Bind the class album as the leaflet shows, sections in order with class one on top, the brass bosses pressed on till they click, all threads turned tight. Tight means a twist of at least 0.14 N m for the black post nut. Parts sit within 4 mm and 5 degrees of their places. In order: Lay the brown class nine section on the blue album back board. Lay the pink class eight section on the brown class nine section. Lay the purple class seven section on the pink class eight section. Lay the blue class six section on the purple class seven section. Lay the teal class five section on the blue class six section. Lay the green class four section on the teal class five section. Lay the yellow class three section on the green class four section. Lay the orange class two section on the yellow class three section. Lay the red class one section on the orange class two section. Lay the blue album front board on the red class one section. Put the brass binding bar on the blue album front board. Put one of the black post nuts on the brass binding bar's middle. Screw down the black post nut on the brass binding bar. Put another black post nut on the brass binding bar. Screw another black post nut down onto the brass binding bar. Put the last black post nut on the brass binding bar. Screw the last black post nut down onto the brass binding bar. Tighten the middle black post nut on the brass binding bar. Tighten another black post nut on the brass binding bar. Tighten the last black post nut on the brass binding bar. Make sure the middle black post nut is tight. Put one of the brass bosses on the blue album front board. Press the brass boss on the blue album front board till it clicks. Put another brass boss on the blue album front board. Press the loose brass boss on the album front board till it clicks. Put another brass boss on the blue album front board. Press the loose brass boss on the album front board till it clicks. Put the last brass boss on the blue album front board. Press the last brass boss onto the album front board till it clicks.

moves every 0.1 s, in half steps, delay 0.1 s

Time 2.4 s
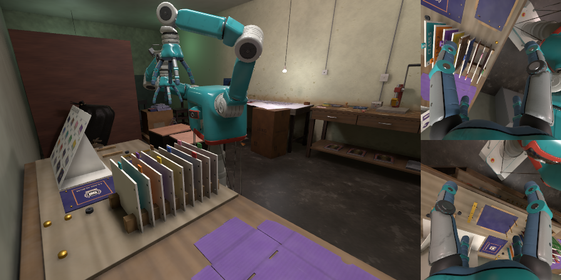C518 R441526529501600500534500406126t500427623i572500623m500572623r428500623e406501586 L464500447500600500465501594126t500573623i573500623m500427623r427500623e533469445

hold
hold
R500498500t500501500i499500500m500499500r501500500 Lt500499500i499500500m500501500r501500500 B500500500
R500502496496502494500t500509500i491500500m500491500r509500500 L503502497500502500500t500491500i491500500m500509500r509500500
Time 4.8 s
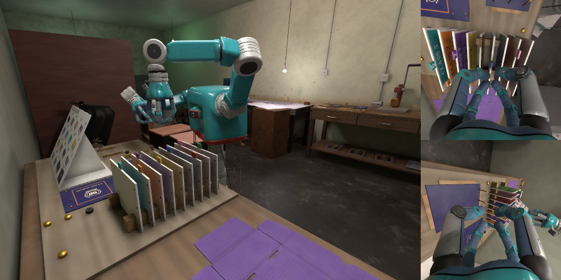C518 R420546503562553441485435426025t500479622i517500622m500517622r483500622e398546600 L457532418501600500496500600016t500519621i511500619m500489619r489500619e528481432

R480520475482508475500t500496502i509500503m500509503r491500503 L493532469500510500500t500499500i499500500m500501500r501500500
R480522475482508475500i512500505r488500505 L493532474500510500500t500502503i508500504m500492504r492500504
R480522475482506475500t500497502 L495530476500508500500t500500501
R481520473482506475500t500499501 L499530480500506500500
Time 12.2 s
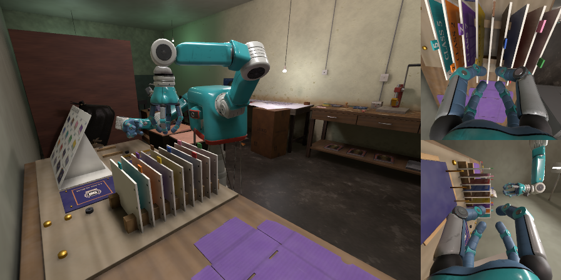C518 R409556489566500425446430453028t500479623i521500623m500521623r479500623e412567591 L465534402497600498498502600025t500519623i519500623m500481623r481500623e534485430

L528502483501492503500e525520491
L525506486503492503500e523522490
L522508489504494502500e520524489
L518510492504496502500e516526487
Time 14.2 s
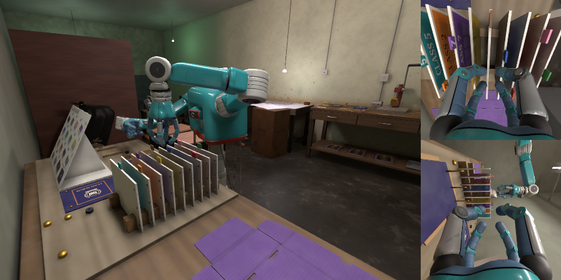C518 R409556489566500425446430453028t500479623i521500623m500521623r479500623e411567591 L460544406498600505503495600025t500519623i519500623m500481623r481500623e531504418

L486492514496504498500e481494499
L489492511496504498500
L493492508496504498500
L496494505
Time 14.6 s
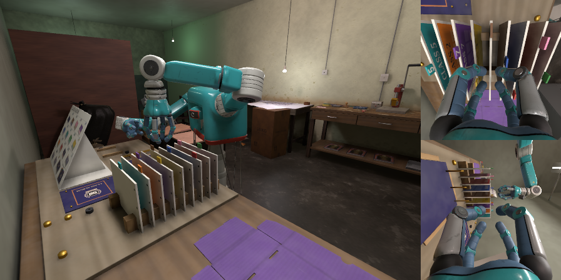C518 R409556489566500425446430453028t500479623i521500623m500521623r479500623e411567591 L457543408500600501506499600025t500519623i519500623m500481623r481500623e527503418

L497494503498502499500
hold
hold
hold
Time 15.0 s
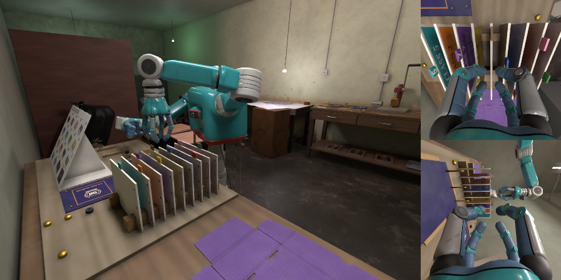C518 R409556489566500425446430453028t500479623i521500623m500521623r479500623e412567591 L456543409501600500508500600025t500519623i519500623m500481623r481500623e526503418

L501534503
L503568503499500502500
L504566502
L502542501
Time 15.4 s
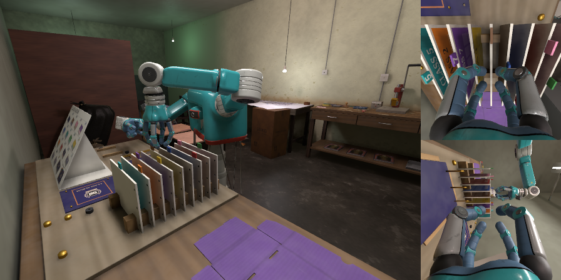C518 R409556489566500425446430453028t500479623i521500623m500521623r479500623e412567591 L456550409501600500508500600025t500519623i519500623m500481623r481500623e527504418

L501528503
L502524501t500496500i496500500m500504500r505500500
L502516501t500495500i495500500m500505500r506500500
L502508501t500495500i495500500m500505500r506500500
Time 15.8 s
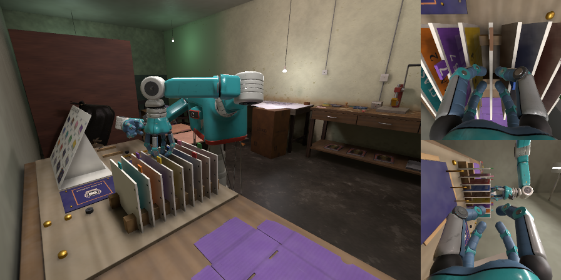C518 R409556489566500425446430453028t500479623i521500623m500521623r479500623e412567591 L456558409500600499508501600023t500518623i518500623m500482623r482500624e528506417

Lt500495500i494500500m500506500r506500500
Lt500495500i494500500m500506500r506500500
Lt500495500i494500499m500506499r506500499
Lt500498500i498500499m500503499r502500499
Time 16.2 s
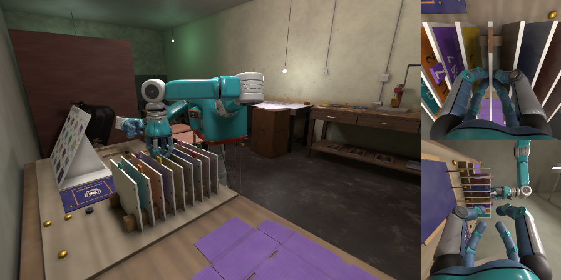C518 R409556489566500425446430453028t500479623i521500623m500521623r479500623e412567591 L456560409500600499508501600011t500512623i512500624m500488624r488500624e528506417

Lt500491494i485500491m500515491r516500490
Lt500482487i472500480m500527480r528500479
Lt500476481i466500470m500534470r535500469
Lt500478483i467500472m500532472r533500471
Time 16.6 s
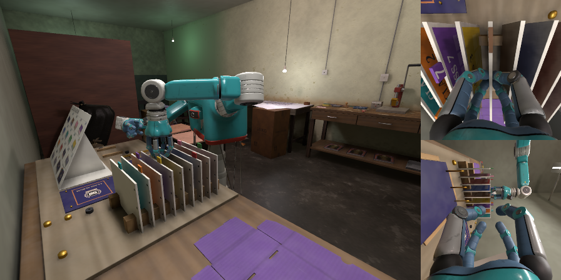C518 R409556489566500425446430453028t500479623i521500623m500521623r479500623e412567591 L456560409500600499508500600005t500509622i509500622m500491622r491500623e528506417

L502492501t500479484i468500472m500532472
L502472501
L501448503
L498422510497500503500e498480506
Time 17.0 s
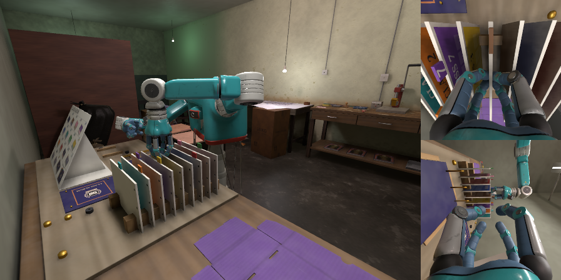C518 R409556489566500425446430453028t500479623i521500623m500521623r479500623e412567591 L456558409500600499508501600004t500508621i509500622m500491622r491500622e528506417

L494410521496500505500
L479422541496500505500
L461448560496500505500
L445474572
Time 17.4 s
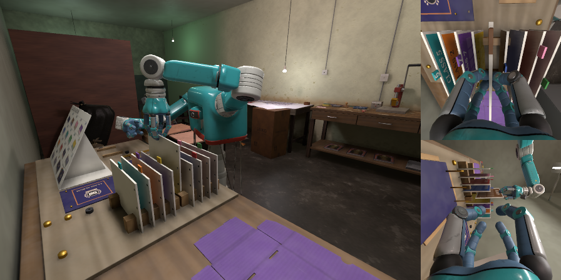C518 R409556489566500425446430453028t500479623i521500623m500521623r479500623e412567591 L453541414497600497508503600004t500508621i509500622m500491622r491500622e526502418

L436490578
L436496578
L437498580500502500500
L442498584500506500500
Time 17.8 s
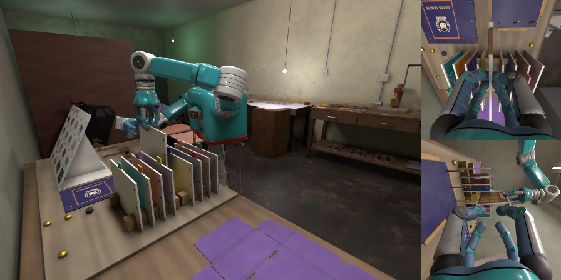C518 R409556489566500425446430453028t500479623i521500623m500521623r479500623e412567591 L440539429496600496508504600004t500508621i509500622m500491622r491500622e511502418

L447496588500512500500e426494517
L457496590500514500500e431490522
L466496594503512499500
L483498590503500497500
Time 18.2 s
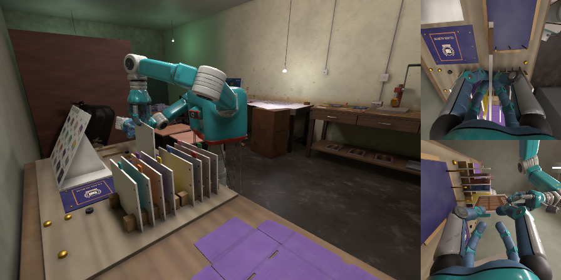C518 R409556489566500425446430453028t500479623i521500623m500521623r479500623e412567591 L428539448496600496515505599004t500508621i509500622m500491622r491500622e495501422

L498498584504490495500
L508496566505486493500
L512496546504488495500
L508496523
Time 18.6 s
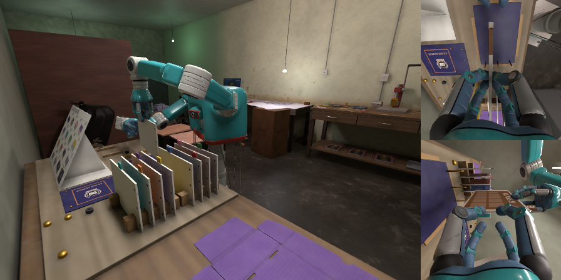C518 R409556489566500425446430453028t500479623i521500623m500521623r479500623e412567591 L426539465499600499511501599004t500508621i509500622m500491622r491500622e485500426

L503496508500498500500
hold
hold
R512486503504502502500
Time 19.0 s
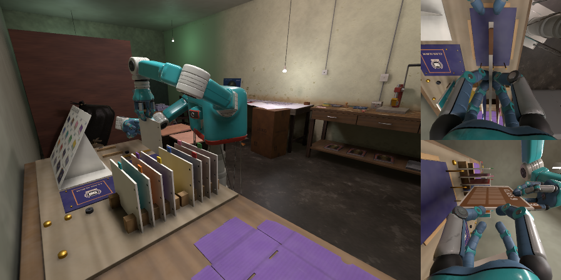C518 R409556489566500425446430453028t500479623i521500623m500521623r479500623e412567591 L427539468500600499508501600004t500508621i509500622m500491622r491500622e484500427

R521478502508504501500
R521484496506504500500
R518494488e498498499
R518498482
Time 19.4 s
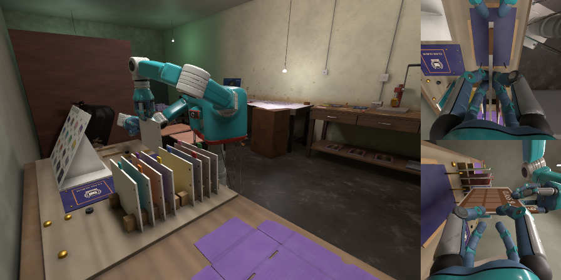C518 R412554489564503423446431452028t500479623i521500623m500521623r479500623e411567593 L427539469500600499508501600004t500508621i509500622m500491622r491500622e484500427

R518496482t500505500i496500500m500497501r504500500
R518498483i495500500m500496501r505500500
R514498486t500505500i495500500m500495500r505500500
R508498490t500505500i495500500m500494500r505500500
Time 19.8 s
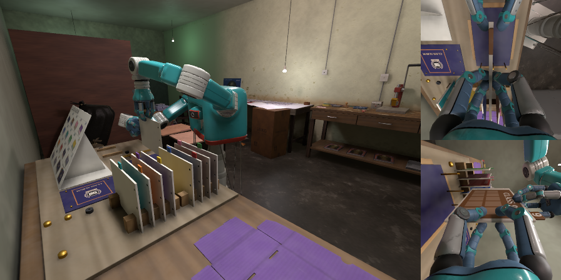C518 R415554485564503423445432452023t500483623i518500623m500519624r482500623e412567590 L427539468500600499508501600004t500508621i509500622m500491622r491500622e484500427

Rt500505500i495500500m500494500r505500500
Rt500505500i495500500m500494500r505500500
Rt500505500i494500500m500494500r506500500
Ri494500500r506500500
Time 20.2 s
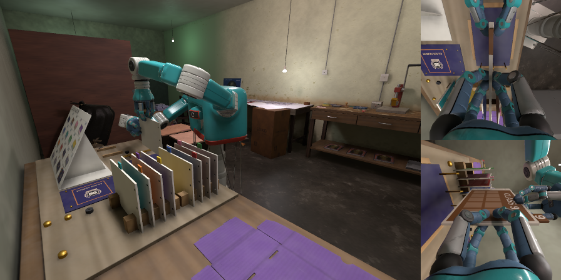C518 R416554483564503423445432452011t500489623i513500623m500513624r487500624e412567589 L427539468500600499508501600004t500508621i509500622m500491622r491500622e484500427

Rt500500499i496500499m500499499r501500499
Rt500511493i485500491m500484490r516500490
Rt500521487i473500480m500471479r528500479
Rt500526481i466500470m500464469r535500470
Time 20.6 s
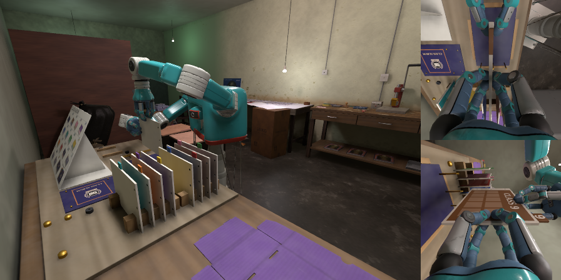C518 R416554483564503423445432452009t500489624i510500624m500512624r488500624e412567589 L427539468500600499508501600004t500508621i509500622m500491622r491500622e484500427

Rt500524482m500466471
Ri468500471 Lt500484490i474499481m500526480r527499480
Lt500494497i490500495m500510495r510500495
Lt500501500i501500500m500499500r499500500
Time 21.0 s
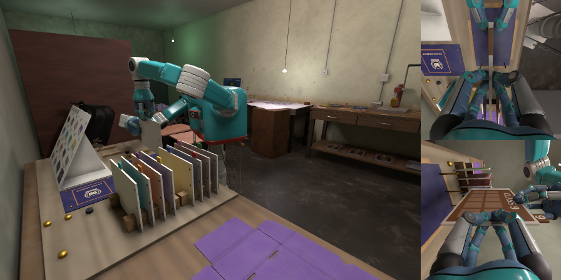C518 R416554483564503423445432452004t500492622i508500623m500509623r491500623e412567589 L427539468500600500508500600004t500508621i509500622m500491622r491500622e484500427

Lt500502500i502500500m500498500r498500500
Lt500503499i503500499m500497499r497500499
Lt500503499i503500499m500497499r496500499
Lt500507500i507500500m500493500r492500500
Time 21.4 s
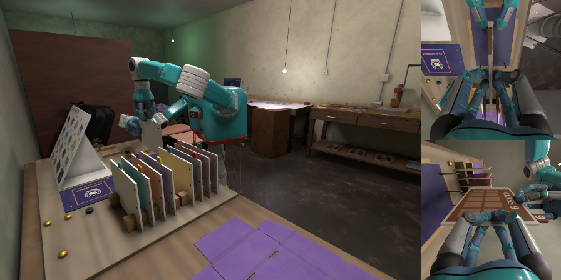C518 R416554483564503423445432452004t500492622i508500623m500509623r491500623e412567589 L427539468500600499508501600010t500511622i512500623m500488623r489500623e484500427

Lt500508502
Lt500505502
Lt500501501i502500501r498500501
hold
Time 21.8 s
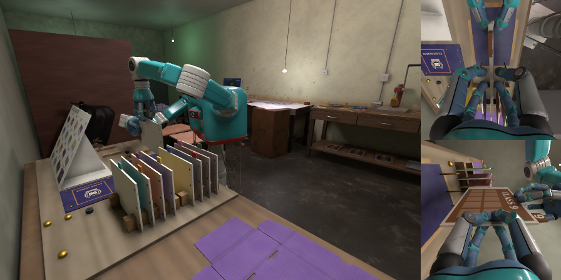C518 R416554483564504423446432451004t500493622i508500623m500509623r491500623e412567589 L427539468500600499508501600024t500519623i518500623m500482623r481500623e484500427

hold
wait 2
L505494498
L517482485
L530470469
